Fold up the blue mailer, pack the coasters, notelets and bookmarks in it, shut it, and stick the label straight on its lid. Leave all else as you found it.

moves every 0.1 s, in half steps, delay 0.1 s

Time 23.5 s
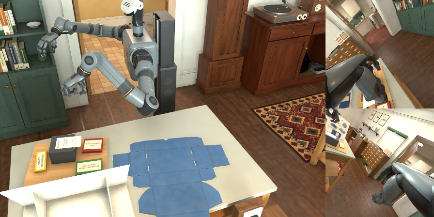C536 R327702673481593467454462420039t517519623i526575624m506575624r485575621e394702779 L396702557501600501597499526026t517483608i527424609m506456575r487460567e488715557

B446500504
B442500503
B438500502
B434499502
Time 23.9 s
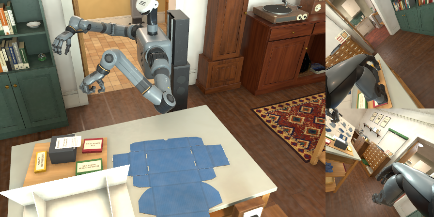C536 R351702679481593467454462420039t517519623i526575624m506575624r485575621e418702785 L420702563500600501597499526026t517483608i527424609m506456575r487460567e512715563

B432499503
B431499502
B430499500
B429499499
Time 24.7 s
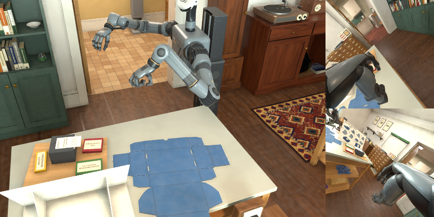C536 R410701695481593467454462420039t517519623i526575624m506575624r485575621e476702801 L479702580500600501596500527026t517483608i527424609m506456575r487460567e571715580

B443500500
B448500500
B452500500
B458500500
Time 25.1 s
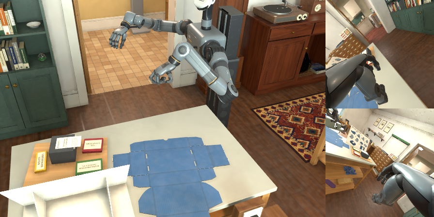C536 R434701702481593467454462420039t517519623i526575624m506575624r485575621e499702808 L503702586500600501596500527026t517483608i527424609m506456575r487460567e594715586

R498500501 B465500500
B473500500
B480500499
B487500499
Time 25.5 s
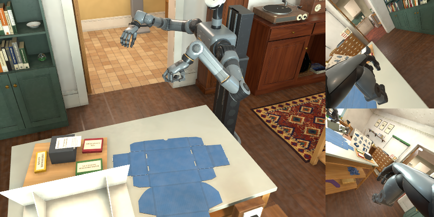C536 R448701706481593467454462420039t517519623i526575624m506575624r485575621e511702811 L517702590500600501596500527026t517483608i527424609m506456575r487460567e607715590

hold
B501500504
B504500512
B507500524
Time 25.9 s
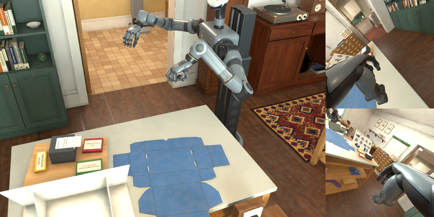C536 R449701705482593467455462419039t517519623i526575624m506575624r485575621e511702810 L519702590500600501596499527026t517483608i527424609m506456575r487460567e609715590

R501500497 B511500534
L503500496 B514500543
R498500496 B516500551
B518501558
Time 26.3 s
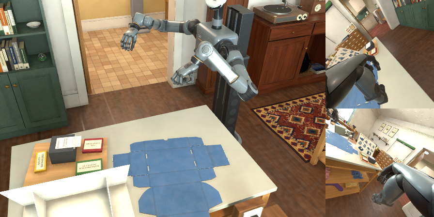C536 R446701687485593465464462415039t517519623i526575624m506575624r485575621e494702796 L529702580500600501593499538026t517483608i527424609m506456575r487460567e620715590

R501500497 L502500499 B520501565
B522501570
B523501574
B524501577
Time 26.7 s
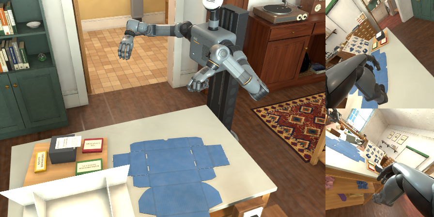C536 R447701652493593463482462409039t517519623i526575624m506575624r485575621e471702768 L550702565500600501583499556026t517483608i527424609m506456575r487460567e637715593

R502500499 L503500501 B525502579
L503500501 B525502580
B525502579
B524502575
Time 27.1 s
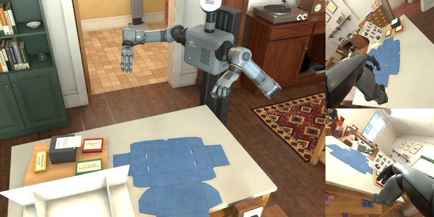C536 R457702613502593462504462407039t517519623i526575624m506575624r485575621e452702730 L578702553500600501567499574026t517483608i527424609m506456575r487460567e656715601

B522501571
B521501566
B519501560
B517501554
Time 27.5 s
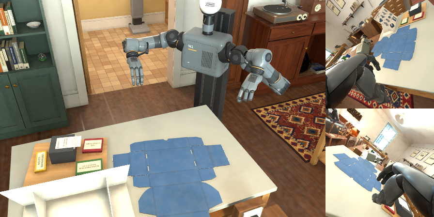C536 R473701581510593464524462410039t517519623i526575624m506575624r485575621e444702696 L604702548500600501550499587026t517483608i527424609m506456575r487460567e669715611

R499500503 L500500500 B514501545
L498498501 B511501536
B509500526
R499498503 B506500516
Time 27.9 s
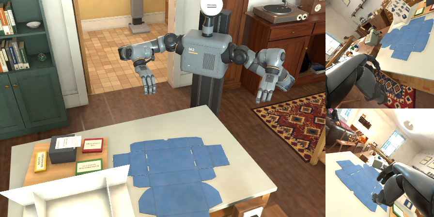C536 R488702562515593466536463415039t517519623i526575624m506575624r485575621e442702676 L622702548499600501537499593026t517483608i527424609m506456575r487460567e676715618

R496500502 L496500500 B502500507
hold
hold
hold
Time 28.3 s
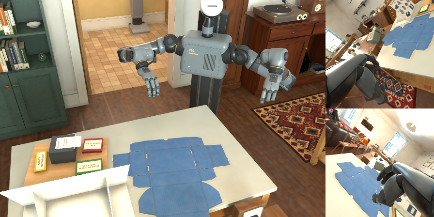C536 R489702561515593466537462415039t517519623i526575624m506575624r485575621e442702674 L623702548499600501536499593026t517483608i527424609m506456575r487460567e677715619

hold
R503526488507490505500 L477516493498510501500
R506554475515480513500 L451530490499522503500
R508572461519476516500 L439544487497530504500
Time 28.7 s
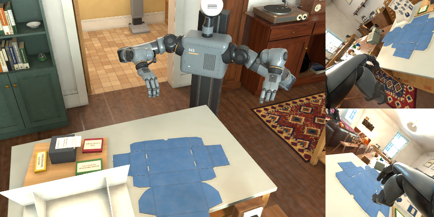C536 R489706560514594470543467416039t517519623i526575624m506575624r485575621e443702670 L619704547499600500541500591026t517483608i527424609m506456575r487460567e676716618

R508582452520474515500 L435552485497532504500
R509584445520474515500 L429556485497532504500
R508578438519474516500 L424556485495532504500
R505570436517474516500 L421556487495532504500
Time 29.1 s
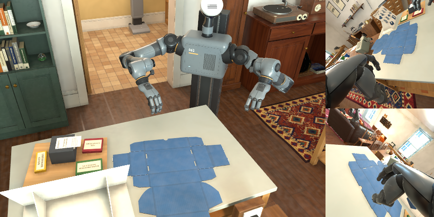C536 R491726547506599489564487424039t517519623i526575624m506575624r485575621e451704653 L602717544496600499564503577026t517483608i527424609m506456575r487460567e673720615

R504562438517474516500 L421554487497530504500
R505554451519474516500 L418552486497530504500
R503544465518476514500 L416550487496530506500
R500524482509486509500 L414546488496530506500
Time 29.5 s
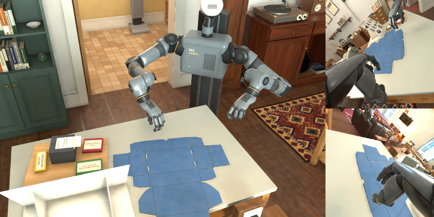C536 R491737538497600502578503437039t517519623i526575624m506575624r485575621e464701635 L586727541494600498578506562026t517483608i527424609m506456575r487460567e666723609

R498506496502496504500 L413544489495532504500
L413538490495534504500
R498498501 L416534491495534504500
L425530491496534506500
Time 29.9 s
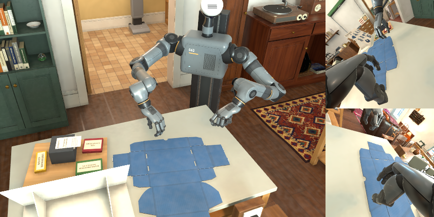C536 R491739536495600504580507440039t517519623i526575624m506575624r485575621e465701634 L567736539491600498591510541026t517483608i527424609m506456575r487460567e655726601

L432528493496532506500
L440528495497528504500
L447526496497524504500
L469516499497514504500
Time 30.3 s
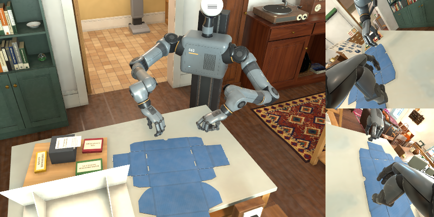C536 R491739536495600504580507440039t517519623i526575624m506575624r485575621e465701634 L552743538487599498597513518026t517483608i527424609m506456575r487460567e645727595

L491506500
hold
L503500501500500500500
R500504500 L500502500
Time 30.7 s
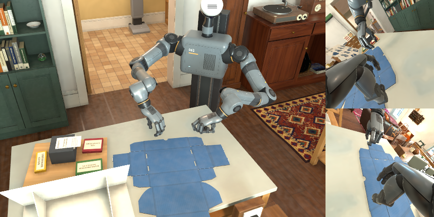C536 R491739536495600504580507440039t517519623i526575624m506575624r485575621e465701634 L550744538486599498598514514026t517483608i527424609m506456575r487460567e644728595

R499524498 L499522498
R498546496 L498542496
R497556495 L500548496
R499554494500498500500 L498546496
